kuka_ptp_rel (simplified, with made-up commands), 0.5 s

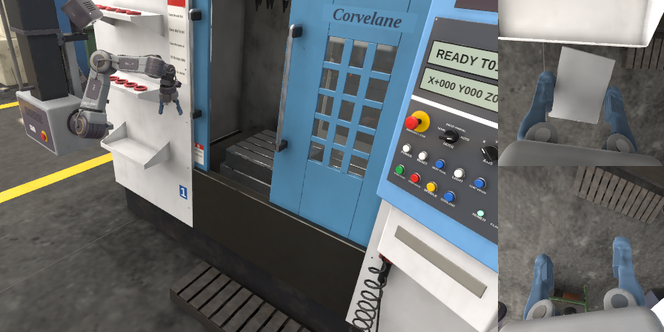R joints 159 -8 -61 94 -72 -62 156, 328 -372 504, 9 2 -100, 58 -81 4, 72. L joints 148 9 -14 131 -10 4 -26, 362 273 248, 36 -7 -93, -18 -98 1, 59. Torso joints 555. Base. Camera -589 -1504 1039, 70 52 -48, 63 -78 6

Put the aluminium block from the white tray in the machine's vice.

L: PTP_REL {A1 2.19, A2 -0.15, A3 -0.50, A4 -0.66, A5 -0.82, A6 -3.54, A7 -2.70}
L: GRIP(49.8)
